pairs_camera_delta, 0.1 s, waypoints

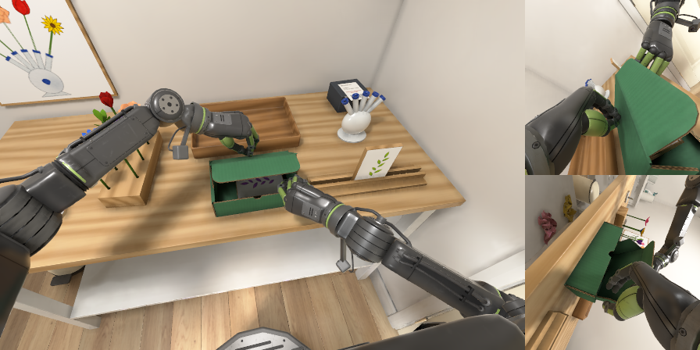R 89 27 610, 3 -48 87, -100 -5 0, 23, tips 15 28 124, 24 65 126, 6 65 125, -10 39 64, -21 39 57. L -40 -61 626, 28 46 85, -94 29 15, 0, tips 15 -44 124, 23 -51 125, 6 -51 124, -10 -41 65, -21 -39 58. Base. Camera 1384, 0 -64 -77

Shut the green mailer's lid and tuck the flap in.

R: position x=-5 y=+9 z=-9 rotation rx=-6.6 ry=-0.6 rz=+7.1 grip=-1 thumb thumb_x=+0 thumb_y=+1 thumb_z=+0 index index_x=-1 index_y=-1 index_z=+0 middle middle_x=+0 middle_y=+0 middle_z=+0 ring ring_x=+0 ring_y=+1 ring_z=+2 little little_x=+0 little_y=+0 little_z=+2 | L: position x=+0 y=+0 z=+0 rotation rx=+0.3 ry=-0.7 rz=-0.3 thumb thumb_x=+2 thumb_y=-18 thumb_z=-9 index index_x=-2 index_y=+10 index_z=-5 middle middle_x=-1 middle_y=+9 middle_z=-4 ring ring_x=+0 ring_y=+0 ring_z=-3 little little_x=+1 little_y=+0 little_z=-3 | base forward=+0 left=+0 turn_left=+0.0
